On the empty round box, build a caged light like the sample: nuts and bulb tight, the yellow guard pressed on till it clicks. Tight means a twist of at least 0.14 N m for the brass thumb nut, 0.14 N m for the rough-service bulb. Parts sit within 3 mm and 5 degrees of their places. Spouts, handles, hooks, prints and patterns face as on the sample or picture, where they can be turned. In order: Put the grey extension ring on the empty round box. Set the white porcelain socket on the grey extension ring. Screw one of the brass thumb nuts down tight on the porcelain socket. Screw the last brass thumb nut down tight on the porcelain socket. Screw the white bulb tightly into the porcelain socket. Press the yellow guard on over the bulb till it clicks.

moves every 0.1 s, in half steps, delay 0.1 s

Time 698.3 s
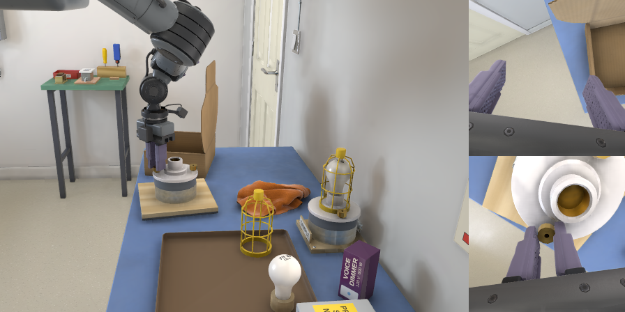C520 R450608518500600500569500428021e476514454 L460560636542590513461531413094e387436639

R498500502500604500500e502500500
R500500502500604500500e500502498
R500500502500604500500e500500500
R500500502500604500500e500500498
R500500502500602500500e500500498
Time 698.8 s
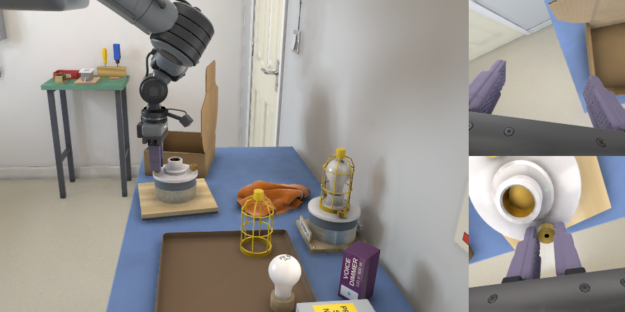C520 R450608518500600500476500403021e476514454 L460560636542590513461531413094e387436639

R500500500500602500500e502498500
R500500500500604500500e500502498
R500500500500604502500e500500500
R500500500500604502500e500500500
R498498500500604500500e500502498
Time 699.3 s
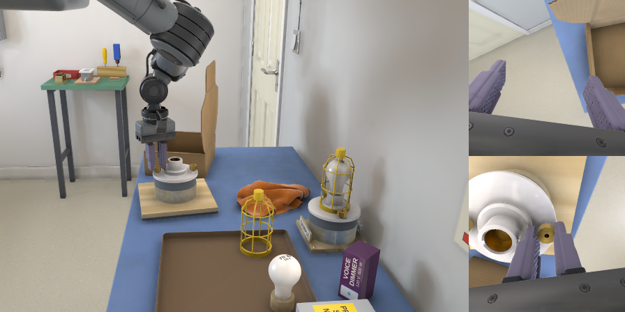C520 R450608518500600500406500467021e476514453 L460560636542590513461531413094e387436639

R498498500500604500500e500498500
R498498500500602502500e500502498
R498498500500602502500e502498500
R498498500500604502500
R498498500500604502500e487520488
